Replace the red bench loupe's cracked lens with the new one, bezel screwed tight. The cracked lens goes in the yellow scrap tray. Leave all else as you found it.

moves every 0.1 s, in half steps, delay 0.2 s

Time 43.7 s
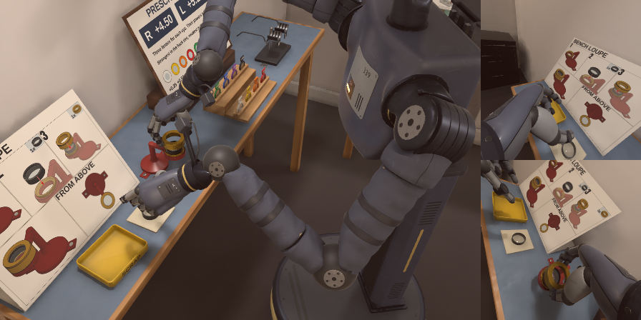C544 R459697472500600499402499479052t513513624i524579626m507579625r490543556l478542551e501614547 L448690419446565553570500571041t515492624i516415625m506456574r490460566l478461560e550702376

R509472573487526513500t503524496m500488498 L530516588496508498500e481490503
R509476577484526512500 L528516589497510499500e476488503
R509474580484526512500e564530578 L530518588498510497500e475490513
R509474580485526514500e570542576 L531518589498508497500e484498534
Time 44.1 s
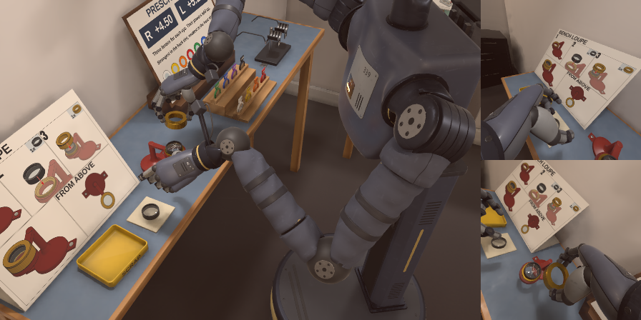C544 R460689485490599491401490495052t514512624i524579626m507579625r490543556l478542551e510613561 L454693439450567555575501567041t515492624i516415625m506456574r490460566l478461560e548702380

R509474580485526514500e574540567 L529516581498508497500e491504546
R510474579487526513500 L524512570499508498500e495506541
R509474577487526513500 L516508551499506498500
R508474576485526514500 L511506531
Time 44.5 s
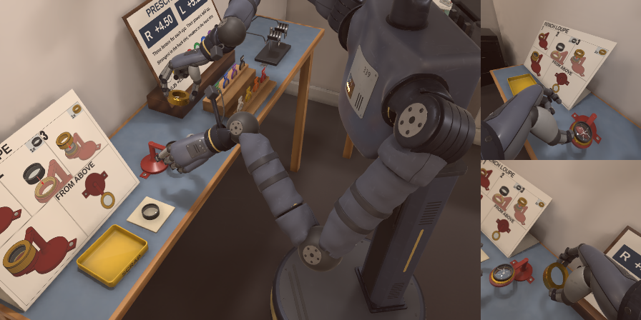C544 R461683503477596483404480517051t514512624i524579626m507579626r490543556l478542551e526621577 L461697457455569557579500562041t515492624i516415625m506456574r490460566l478461560e545702386

R508478568487524513500 L506504517500502500500
R507484552491518508500t504525496i498488498 L505502508
R503490531493512504500 L502500503
R500494512 L501500502
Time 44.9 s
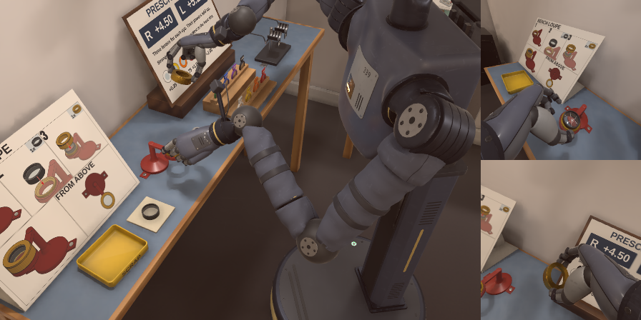C544 R463678519464591479411473537051t514512624i524579626m507579626r490543556l478542551e543627587 L463698464457569558580500560041t515492624i516415625m506456574r490460566l478461560e544702391

hold
L500500500
hold
hold
Rt501525496m500489497 L494510509t500498500i500503500
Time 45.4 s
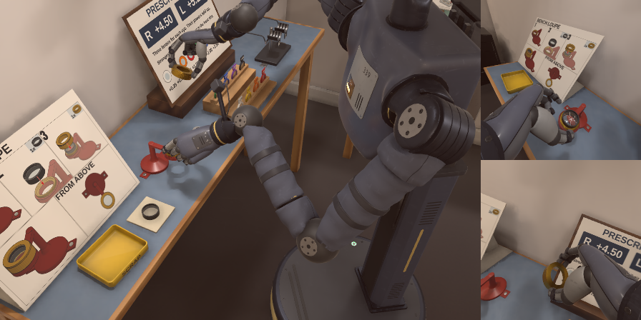C544 R463677522462590478413473541052t516512624i524579626m506578626r490543556l478542551e547629589 L463699465457569558580500560041t515492624i516415625m506456574r490460566l478461560e545702392

L486520516t500491500i500509500m500500498r500500498l501500499
L486524519t500497500i500504500m500501500r500500499l501500500
L489520516t500501500i500498500
L493514512m500500501r500500501
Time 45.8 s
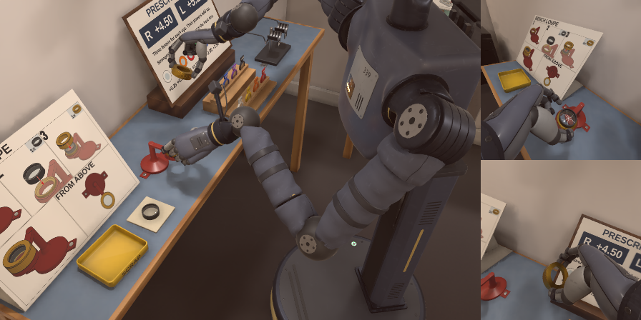C544 R463677522462590478413473541051t515512624i524579626m506578626r490543556l478542551e547629589 L461701467457569558580500560034t515487625i516421625m506456573r490460566l479461559e544702393

L496508505
L497504502
L498502501
hold
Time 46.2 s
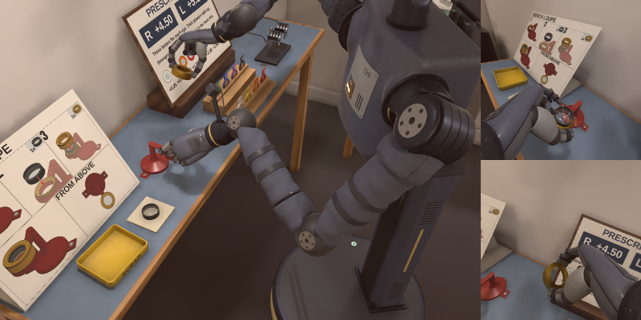C544 R463677522462590478413473541051t515512624i524579626m506578626r490543556l478542551e547629589 L460704469457569558580500560038t515490625i516417625m506456574r490460566l479461560e544702396

L500500500
hold
L500500500
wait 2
Rt500525496 Lt500491500i500509500
L502500499t500487500i500512500
Lt500488500i500512500
Lt500500499i500501500
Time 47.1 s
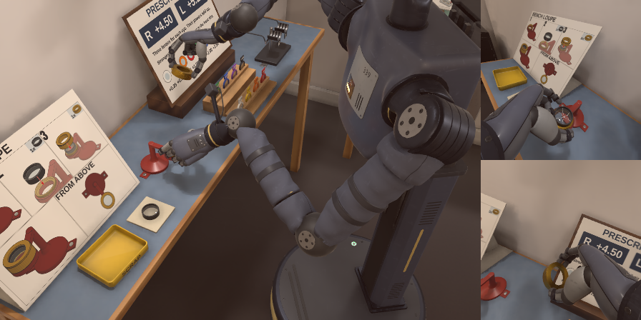C544 R463677522462590478413473541051t515512624i524579626m506578626r490543556l478542551e547629589 L459705470457569558580500560036t515489625i516418625m506456574r490460566l479461560e544702396

Lt500496499i500506499m500500499r500500499l500500499
L500496500t501488497i501513497m500500497r500500497l500500497
L500480500t501484497i501516496
Rt503525496 L500464496t501484497m500500497r500500497l501500497e481488500
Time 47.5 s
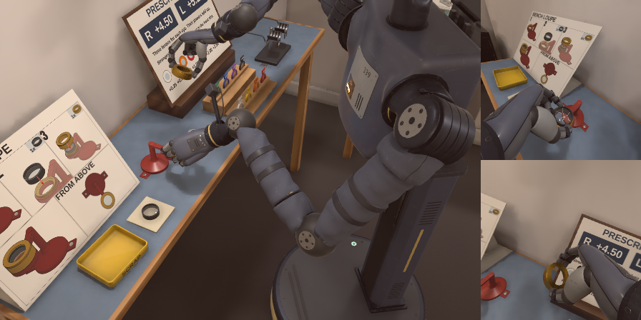C544 R463677522462590478413473541051t514512624i524578626m506579626r490543556l478542551e547629589 L459705469457569558580500560025t515482624i515426625m506456574r490460566l479461559e544703396

L489464476498496497500t501483497i502516497m500500497r500500497l501499497
L479472452495490496500m500500497
L469486430495486496500m500500497r500500497l500500498
L462500415497482495500i502517496m500500497r500500497l500500498e491490468
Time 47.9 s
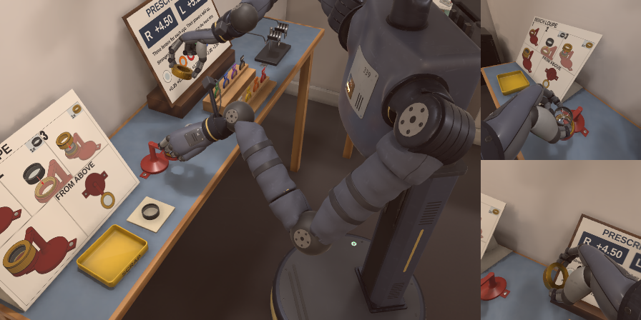C544 R463677522462590478413473541051t514512624i524578626m506579626r490543556l478542551e547629589 L458698466457571556579500562024t515480624i515428625m506456570r490460562l479460555e541701395

L458506408496480493500e490488466
L457504407494480494500m500500497r500499497l500499498e489488469
L458504408494480494500e489486472
L459504410496480493500e487484473
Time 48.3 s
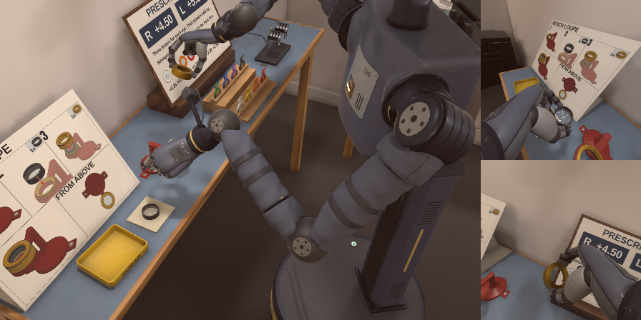C544 R463677521462590478413473541051t514512624i524579626m506579626r490543556l478542551e547629589 L449698447452574547569499572024t515480624i515428625m506456566r490460559l479460553e539698389

L458504408496480493500m500499498r500499499l500499499e480476461
L458504408494480494500e475468454
L458504408494480494500e479470464
L458506408494480494500r499498499
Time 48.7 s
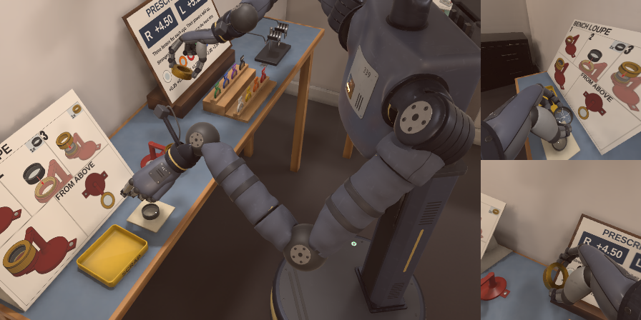C544 R463677522462590478413473541051t514512624i524579626m506579626r490543556l478542551e547629589 L438700423450579535556499583024t515480624i515428625m506455563r490459557l478459551e534692379

L458514413494482494500
L461526421496482493500e492492498
L473542444497488495500
L485552474497494499500
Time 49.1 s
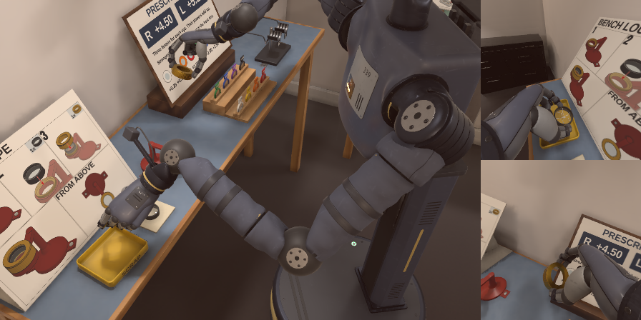C544 R463677522462590478413473541051t514512624i524579626m506579626r490543556l478542551e547629589 L430702406449582526545500589024t515480624i515428625m506455563r490457556l478458551e532689376

L495544492
L500528500
Rt504525496i497488498m500489498 L501516502
L500508500
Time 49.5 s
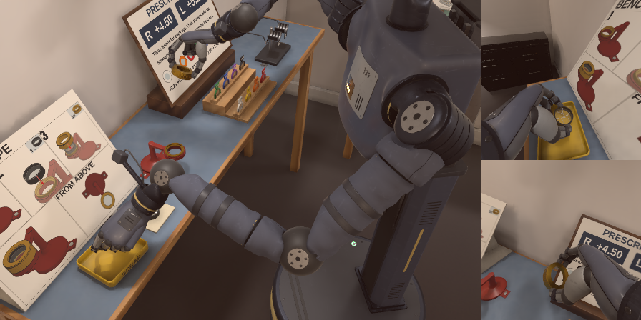C544 R463677522462590478413473541051t514512624i524579626m506579626r490543556l478542551e547629589 L427712400449583523541500591024t515480624i515428625m506455563r490457556l478458551e533690377

hold
L500500500
hold
Rt501525496
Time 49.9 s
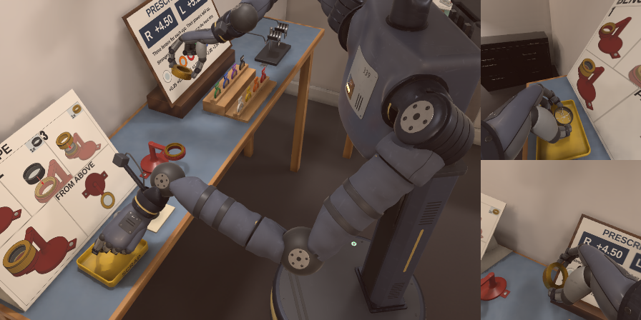C544 R463677521462590478413473541052t516512624i523579626m506578626r490543556l478542551e547629589 L427714400449583523541500591024t515480624i515428625m506455563r490457556l478458551e533691377

L500502500
L501512502
L502526503
L502534503
Rt500525496i499488498 L501536502
L501530502
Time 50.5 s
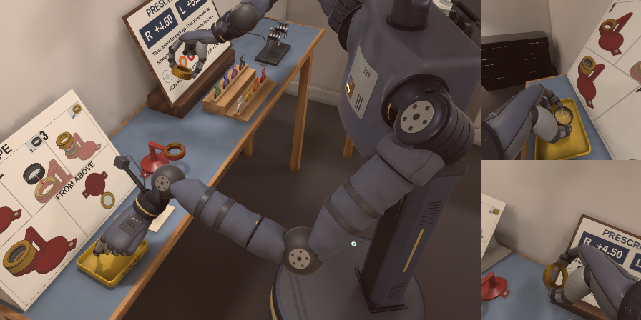C544 R463677522462590478413473541052t516512624i523579625m506578626r490543556l478542551e547629589 L427717400449583523541500591024t515480624i515428625m506455563r490457556l478458551e534692378

L501520502
L501512502
L501506502
L500502500
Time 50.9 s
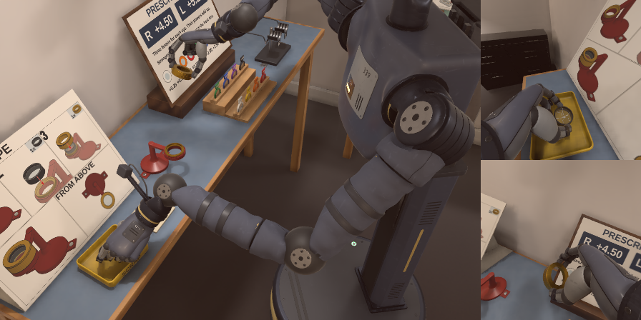C544 R463677522462590478413473541052t514512624i524579625m506578626r490543556l478542551e547629589 L427723401449583523541500591024t515480624i515428625m506455563r490457556l478458551e535693379

L500500500502500499500
L500500500
hold
Lt501487498i501512498
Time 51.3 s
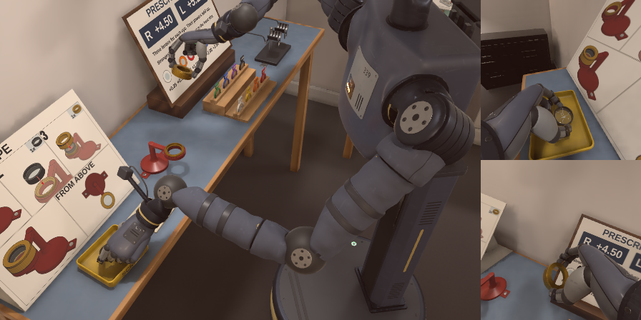C544 R463677522462590478413473541051t514512624i524579625m506578626r490543556l478542551e547629589 L427724401449583523541500591024t515480624i515428625m506455563r490457556l478458551e535693379

Lt500496499i500504499
Lt500501500i500499500
Lt500502500i500498500
Lt500503500i500497500
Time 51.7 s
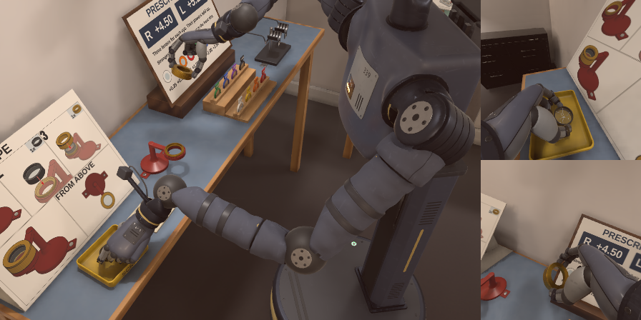C544 R463677522462590478413473541051t514512624i524579625m506578626r490543556l478542551e547629589 L427724401449583523541500591025t515481624i515427625m506455563r490457556l478458551e535693379

Lt500504500i500496500
Lt500507500i500493500m500501505r500502504l500500503
Li500494500m500502507r500501504l500501503
Lt500503500m500502508r500502507l501502506
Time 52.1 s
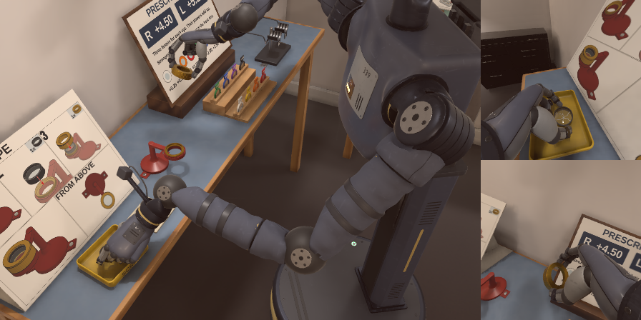C544 R463677522462590478413473541051t514512624i524579625m506578626r490543556l478542551e547629589 L427724401449583523541500591030t515484624i515424625m506455563r490457556l478458551e535693379

Lm500500506
Lm500499504r500500503l500500503
Lr500500502l500500502
L500496500r500500502l500500503
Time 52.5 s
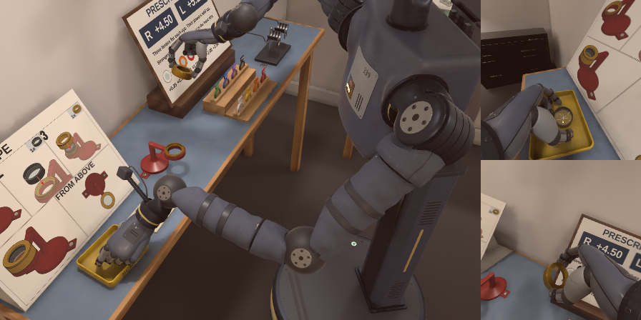C544 R463677522462590478413473541051t514512624i524579625m506578626r490543556l478542551e547629589 L427724401449583523541500591037t515489624i515418625m506457571r490459563l479460557e535693379

L500480500m500500501e496492493
L503460501r500500502e494490490
L513446509501502502500e501496487
L528444522503506505500e512504485
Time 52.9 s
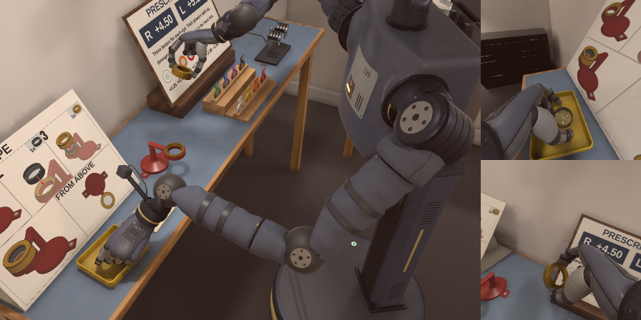C544 R463677522462590478413473541051t514512624i524579625m506578626r490543556l478542551e547629589 L427721401449583523541500591037t515489624i515418625m506456574r490459565l478461560e534692378

L550466541506512510500e534522483
L570494557506516513500e554536484
L579510563507518515500e565540487
L575514566510518515500e565536489
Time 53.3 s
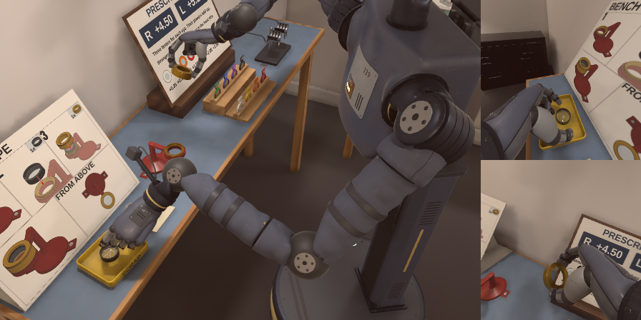C544 R463677522462590478413473541051t514512624i524579625m506578626r490543556l478542551e547629589 L433712406447580528546499589037t515489624i515418625m506456574r490459566l478460560e538694376

L568516561509516513500e558530494
L553516554506514510500e547524499
L528516537504510507500e525514503
L507516522
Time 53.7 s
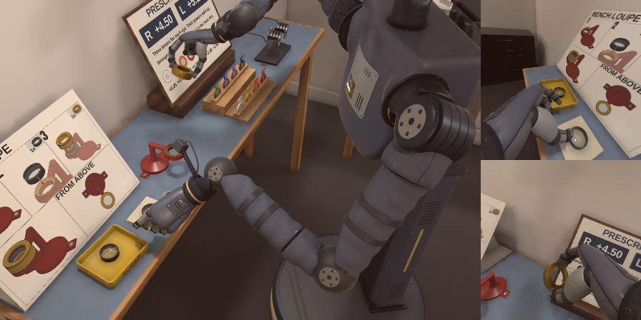C544 R463677521462590478413473541051t514512624i524579625m506578626r490543556l478542551e547629589 L451714422443571540558500582037t515489624i515418625m506456574r490459566l478460560e554703374

L498512511
L496508505
L497504502
hold
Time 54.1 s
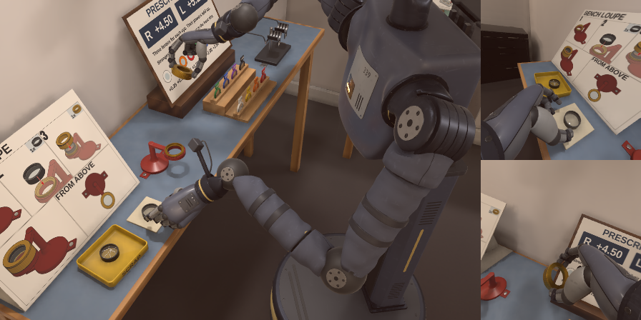C544 R463677522462590478413473541051t514512624i524579625m506578626r490543556l478542551e547629589 L453717427443570543560500580037t515489624i515418625m506456574r490459566l478460560e555704375

hold
hold
L492510505t500501500i500499500
L484520512
L482524516
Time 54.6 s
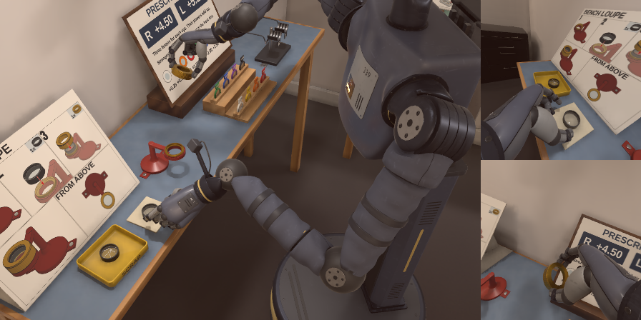C544 R463677522462590478413473541051t514512624i524579625m506578626r490543556l478542551e547629589 L452718427443570543560500580037t515489624i515418625m506456574r490459566l478460560e555704375

L482522516
L486516511
L490510506
L493506504
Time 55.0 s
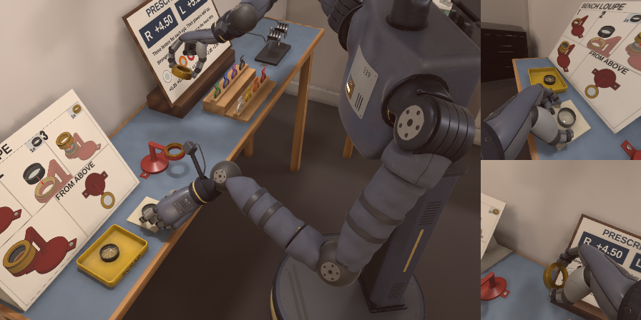C544 R463677522462590478413473541051t514512624i524579625m506578626r490543556l478542551e547629589 L448722430443570543560500580038t515490624i515417625m506456574r490459566l478460560e553704379

L497504502
hold
L500500500
hold
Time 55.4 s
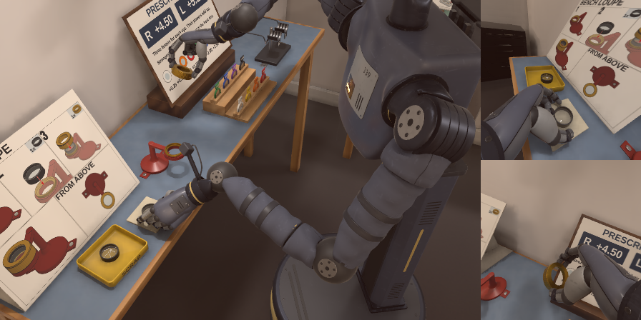C544 R463677522462590478413473541051t514512624i524579625m506578626r490543556l478542551e547629589 L447724432443570543560500580038t515490624i515417625m506456574r490459566l478460560e552704381

hold
L502500499503500501500t500491500i500509500
Lt500488500i500512500
Lt500488500i500512500
L502500499t500491500i500505500
Lt500499499l501500499
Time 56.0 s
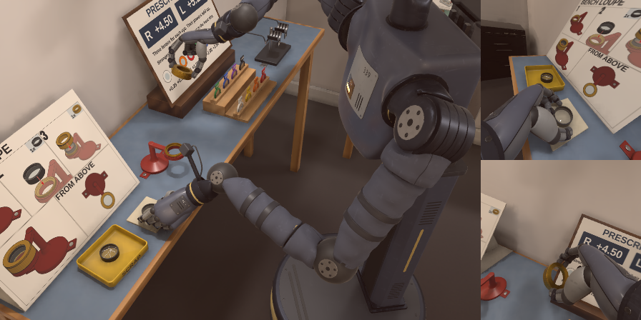C544 R463677522462590478413473541051t514512624i524579625m506578626r490543556l478542551e547629589 L447724432443569544560499580028t515483624i515424625m506456574r490459566l478460560e552705381

L500498500t501493499i501510498m500500498r500500498l501500498
L500480500t501487497i502517496m500500497r500500497l501500497
L501460502500502500500t501485497i502517496m500500497e486490490
L503442508500510500500t501482496i502518496m500500497r500500497l500500497
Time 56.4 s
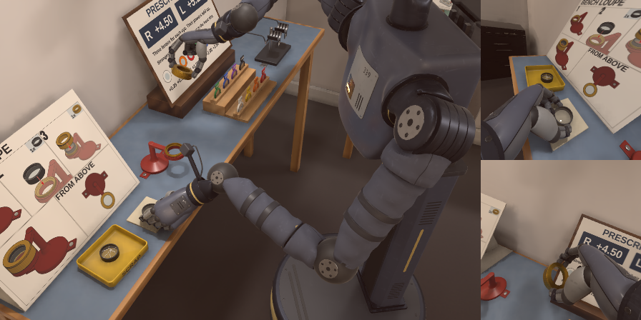C544 R463677522462590478413473541051t514512624i524579625m506578626r490543556l478542551e547629589 L447724432443569544560499580025t515481624i515426626m506457574r490459566l479460559e552705381

L506432517500516500500i502517496m500500497r500500497
L509420532500524500500m500500497l500500498
L513414546497532499500m500500497r500500497l501499498e461472487
L521428565495528496500e454472506
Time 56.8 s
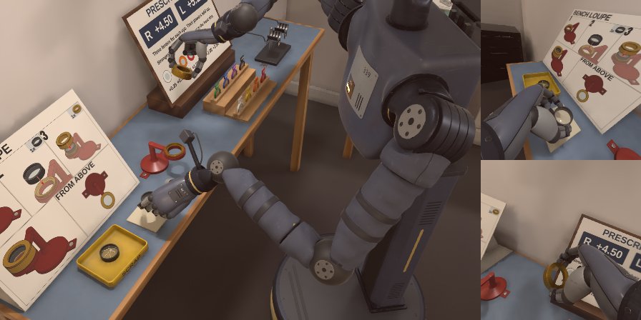C544 R463677521462590478413473541051t514512624i524579625m506578626r490543556l478542551e547629589 L448710435447569549567499574023t515480624i515428625m506456569r490460561l479460556e547701378

L526450585492520491500m500500497r500499497l500499498
L529472598489512490500
L532490601486504490500t502483497m500500497r500499498l500500498
L527502587487502491500e473488572
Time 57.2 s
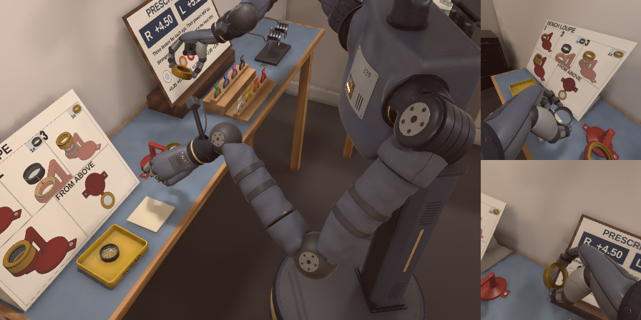C544 R463677521462590478413473541051t514512624i524579625m506578626r490543556l478542551e547629589 L452697448458573554579499561023t515480624i515428625m506456566r490459559l479459554e540697381

L523508569491500494500m500499498r500499498l500499498e482490554
L513520539495500496500
L506530517
L503522505499500498500
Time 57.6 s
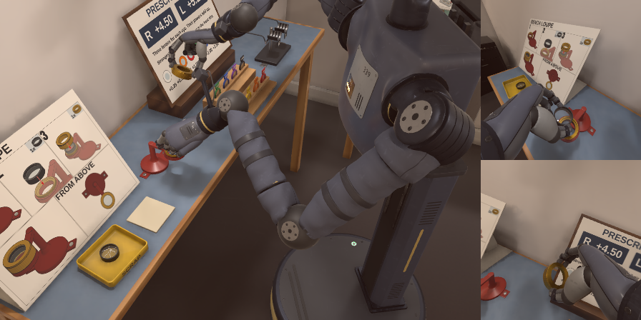C544 R463677522462590478413473541051t514512624i524579625m506579626r490543556l478542551e547629589 L459698469464580548580500560024t515480624i515428625m506456563r490458557l478459551e534695398

hold
hold
hold
L497506499
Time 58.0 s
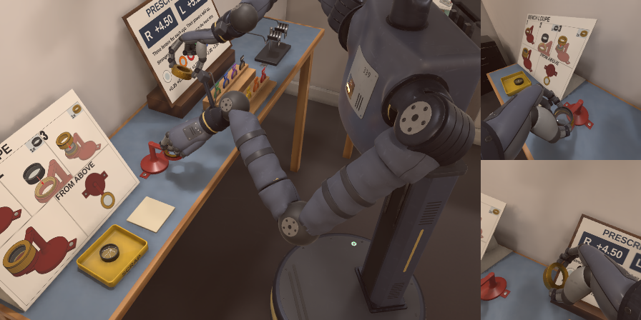C544 R463677521462590478413473541051t514512624i524579625m506579626r490543556l478542551e547629589 L459702470465581547580500560024t515480624i515428625m506455563r490458556l478458551e535696398

L497512499
Rt503525496i498488498m501489497 L497510502
L498504504501500502500
L501502502509500506500
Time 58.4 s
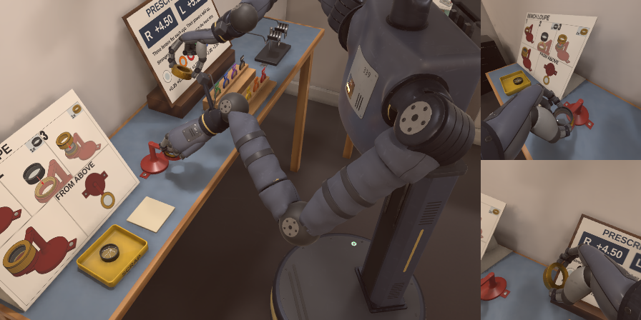C544 R463677522462590478413473541051t514512624i524579625m506579626r490543556l478542551e547629589 L459703470465581547580500560024t515480624i515428625m506455563r490458556l478458551e535696398

L503506498515500512500
L504510495519500514500
L504508495518500513500
L502504496510500508500
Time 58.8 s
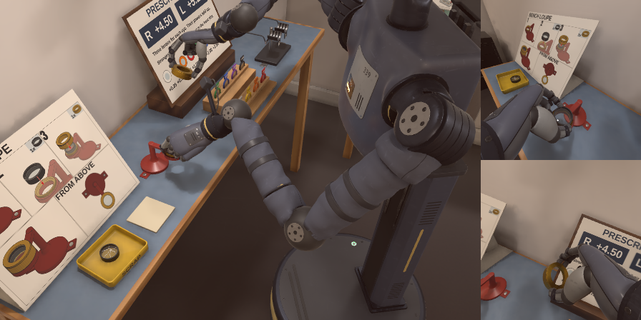C544 R463677521462590478413473540052t515512624i524579625m506578626r490543556l478542551e547629589 L459704470459573555580500560024t515480624i515428625m506455563r490458556l478458551e540699395

hold
L500502500
hold
hold
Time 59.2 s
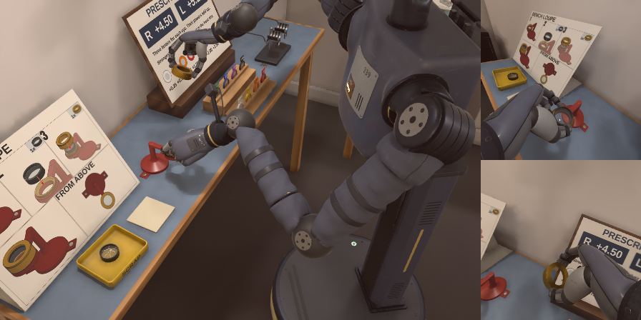C544 R463677522462590478413473541052t515512624i524579625m506578626r490543556l478542551e547629589 L459705470457569558580500560024t516480624i515428625m506455563r490458556l478458551e542701394

Lt500487497i502513497r500499500
Lt500496499i501505499
Lt500501500i500499500r500501500
Lt500502500i500498500r500501500
Lt500503500i500497500
Lt500504500i500496500
Lt500509500i500490500m500501505r500500503l500502504
Lt499507500m500502507r500501503l500501503
Lm500502508r500501507l501502506
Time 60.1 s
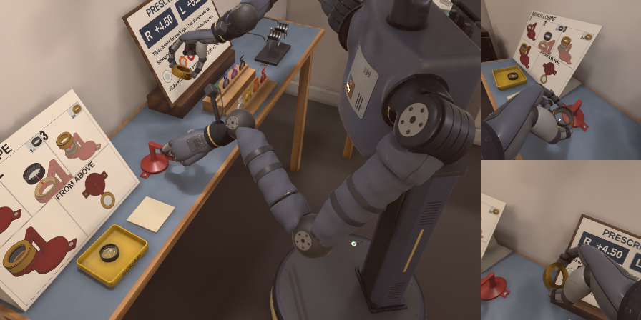C544 R463677522462590478413473541052t515512624i524579625m506578626r490543556l478542551e547629589 L459705470457570558580500560030t516484624i516424625m506455563r490458556l478458551e542701394

Rt501524496 Lm500500506
Lm500499504l500500503
Lm500499503r500500502l500500502
R501500497 L502496499r500500502l500500502
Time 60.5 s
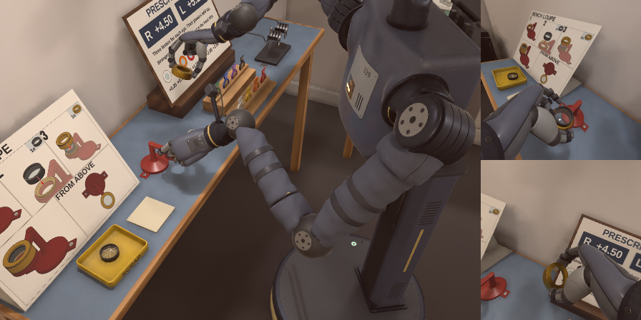C544 R463677522462590478413473541052t515512624i524579625m506578626r490543556l478542551e547629589 L459705470457569558580500560039t515491624i515415625m506458571r490460562l479461557e542701394

R499504484504494500500 L506484494
R499508465508488497500 L507470486r500500502e492494488
R495512441510482494500 L507460474e490492480
R492516424513476491500 L505458463500498500500e492492477
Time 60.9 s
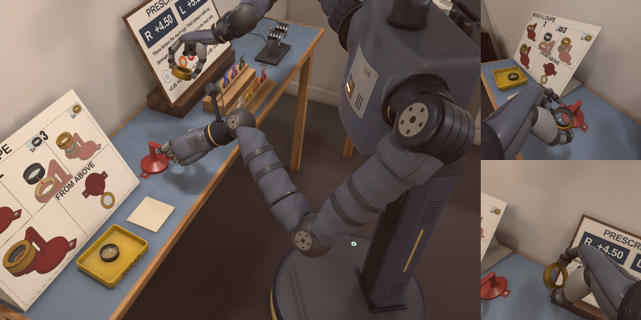C544 R463678520463590479412473539052t514512624i524579625m506578626r490543556l478542551e546628588 L460703469457569558580500560040t515491624i515415625m506457574r490459565l479461559e542701394

R492518417515472490500e421468455 L494468447503496501500e498494468
R494518416516472492500e422468448 L483480430503494501500e504496455
R495516415516474492500e424474442 L477488420504494502500e509494447
R496518417515474490500e428478439 L473490413502492503500e511492443
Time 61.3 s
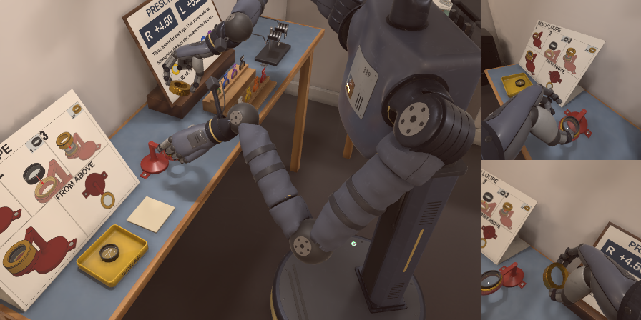C544 R462681505472594482405475520052t514512624i524579625m507578626r490543556l478542551e531623581 L460695461456569557579500561040t515491624i516415625m506457574r490460566l479461559e541699388

R494518416513472491500e435478435 L472490409501492502500e512490445
R493518419513472491500 L471488407502492503500e512490445
R496518427513476491500 L471488407504490502500e513488446
R497518436511480495500 L472488409504490502500e514486451
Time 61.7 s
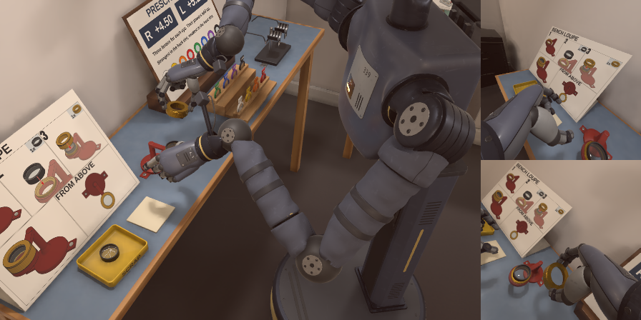C544 R461686487481598489402481497052t514512624i524579625m507578626r490543556l478542551e514617567 L454693442452567556576500565040t515491624i516415625m506457574r490460566l479461559e543697376

R497524452509484496500 L473488410502492503500e515484453
R498532468505490497500 L475492416501492502500e512484456
R500534486502494499500 L479492435501494502500
R501532497500498500500 L486494456501496502500
